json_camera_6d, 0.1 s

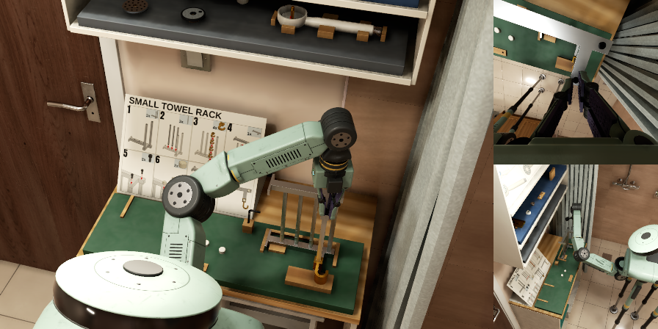R 189 103 1476, -1 72 69, 100 -2 4, 9. Base. Camera 1375, 1 -72 -69
{"arm": {"position": [0.189, 0.103, 1.476], "rotation": [-0.045, -0.691, 0.721, 0.999, -0.025, 0.039], "gripper": 0.009}, "base": [0.000, 0.000, 0.000]}

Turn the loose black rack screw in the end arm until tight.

{"arm": {"position": [0.186, 0.102, 1.477], "rotation": [0.476, -0.604, 0.640, 0.880, 0.335, -0.338], "gripper": 0.000}, "base": [0.000, 0.000, 0.000]}
